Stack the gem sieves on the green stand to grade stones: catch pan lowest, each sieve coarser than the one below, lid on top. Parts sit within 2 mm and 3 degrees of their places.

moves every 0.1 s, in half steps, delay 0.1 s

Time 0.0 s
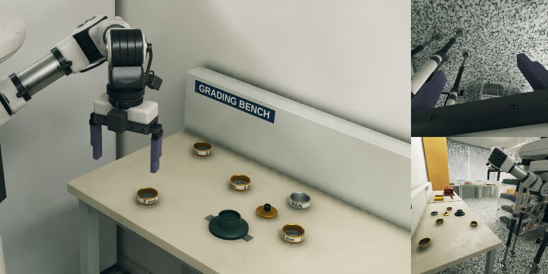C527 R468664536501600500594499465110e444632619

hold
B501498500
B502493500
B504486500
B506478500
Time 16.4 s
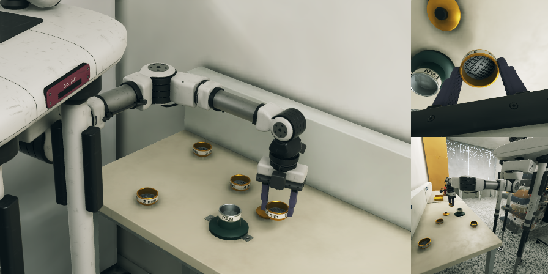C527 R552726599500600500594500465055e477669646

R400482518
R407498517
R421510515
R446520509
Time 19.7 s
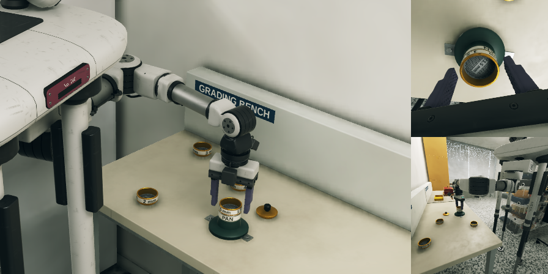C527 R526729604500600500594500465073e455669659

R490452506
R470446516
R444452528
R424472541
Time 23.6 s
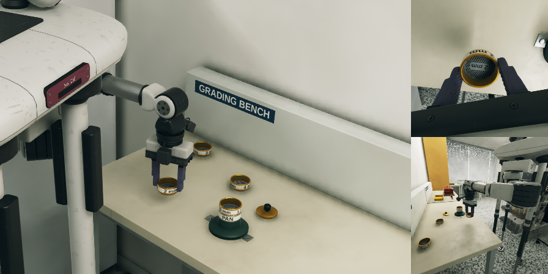C527 R489729624500600500594500465055e408671665

R585466455
R586470455
R586478455e605492487
R584484456e602494479
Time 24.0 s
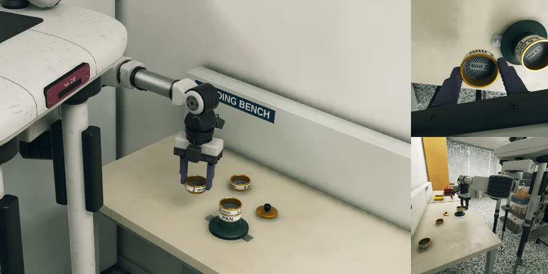C527 R507721614500600500594500465055e432667665

R578494460e589498477
R566504465
R542516478
R520522490
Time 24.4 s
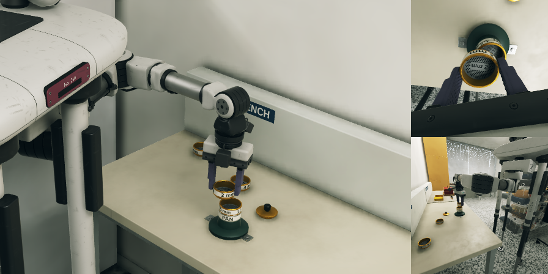C527 R524720605500600500594500465055e452666660

R506514496
hold
hold
R500500500
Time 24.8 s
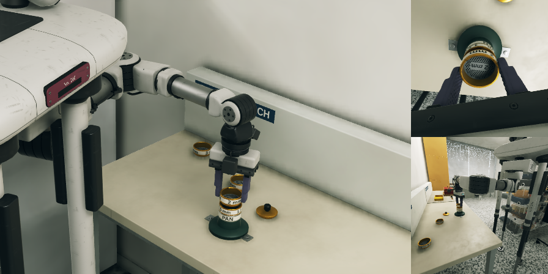C527 R526723604500600500594500465055e454668659

hold
R500504500
R500506500
R500510500
R500510500
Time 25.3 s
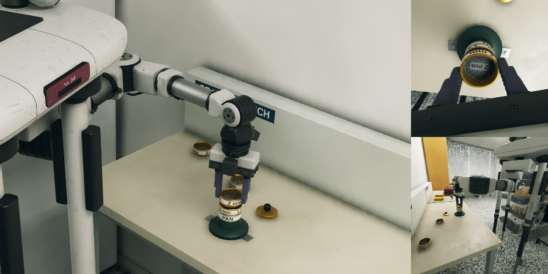C527 R526724604500600500594500465055e454668659

R500510500
R500508500
R500506500
hold
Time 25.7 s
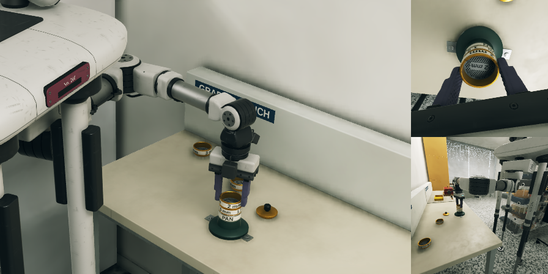C527 R526726604501600500594499465055e454669659

hold
R500502500502500501518
hold
hold
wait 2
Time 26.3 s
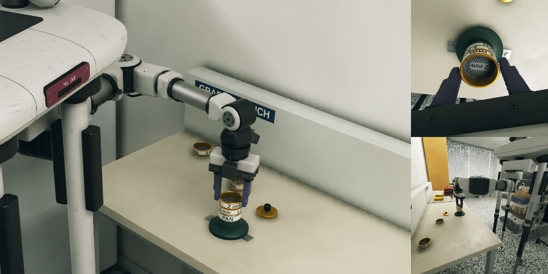C527 R526726604500600500594500465066e455669659

hold
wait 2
R499480502
R498460508500504500500
R495450533500506500500
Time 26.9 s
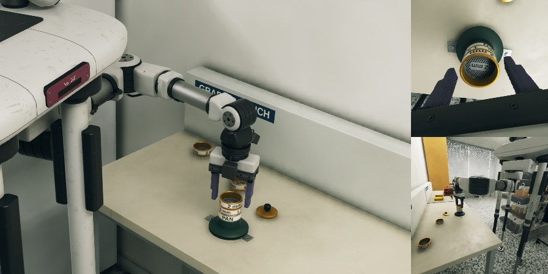C527 R526724604500600500594500465073e455668659

R490454562500508500500
R484470588499508502500
R482490600499508502500
R482504605500508500500
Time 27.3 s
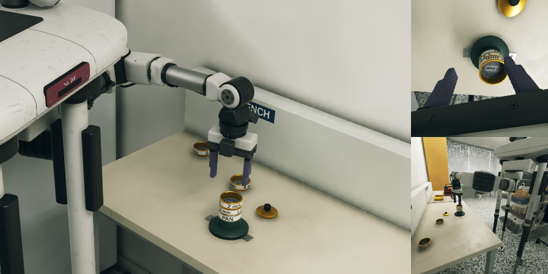C527 R524715616500600500592500460073e447664662

R483512607500510500500
R481518607500510500500e444520510
R482520605500510500500
R483520603500510500500
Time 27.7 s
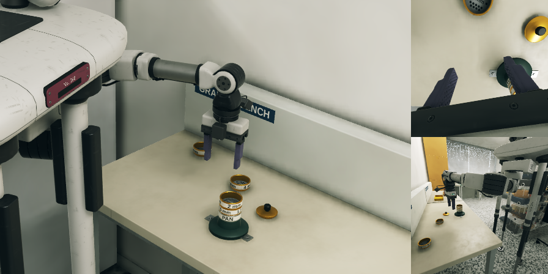C527 R520717638500600500589500454073e434666665

R483518603501510498500
R482520605503510499500
R481520607502510501500
R482520605500510500500
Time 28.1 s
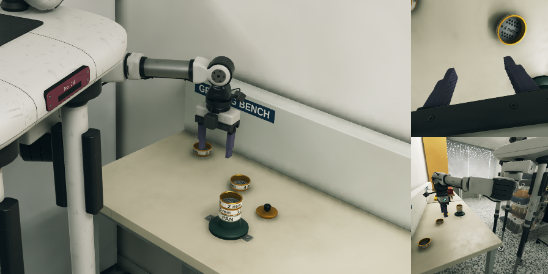C527 R516721661500600500585500447073e426669665

R482520605500510500500
R482520605502510501500
R484522601502510501500
R486526591501508498500
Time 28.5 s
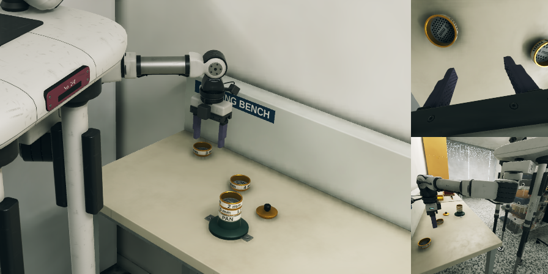C527 R512726683500600499581500441073e424671666

R487532576501508498500
R491532549502506501500
R498528523502504501500
R501514507
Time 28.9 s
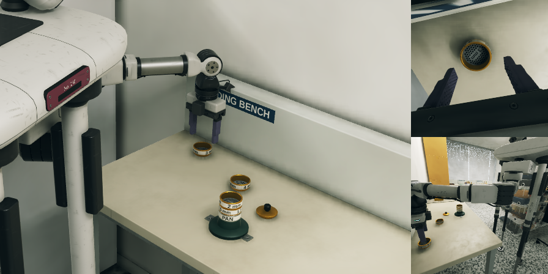C527 R510732700500600499577500437073e426674665

R499504502
R500500500
R500500500500502500500
hold
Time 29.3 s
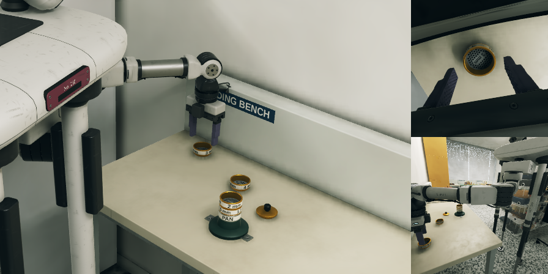C527 R510734701500600500577500436073e426675665

hold
R498518499
R498534499
R498542499
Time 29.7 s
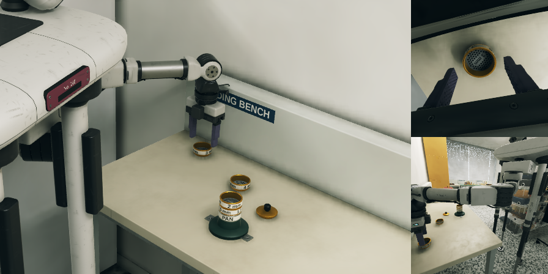C527 R509736701500600500576500435073e426675665

R500534500500500500473
R500522500
R500510500
hold
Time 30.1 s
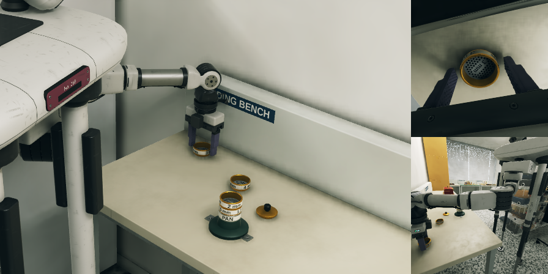C527 R509742701500600500576500435068e427679665

hold
hold
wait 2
R502482492501496498500
R504462482501494498500
